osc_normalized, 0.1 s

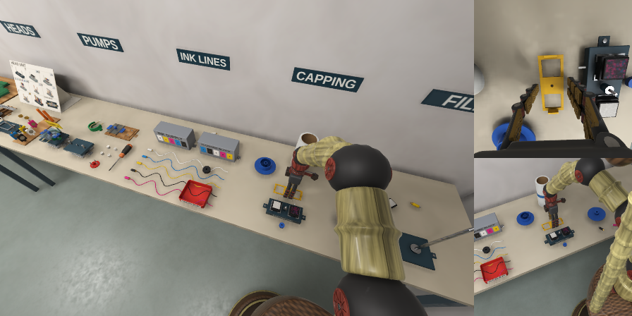R 615 257 36, 0 0 -100, -98 -21 1, 66. Base. Camera 46 235 934, 53 32 -79, 52 -86 0

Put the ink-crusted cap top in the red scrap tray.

[-0.068, -0.040, 0.097, 0.000, 0.000, 0.000, 0.00, 0.000, 0.000, 0.000]
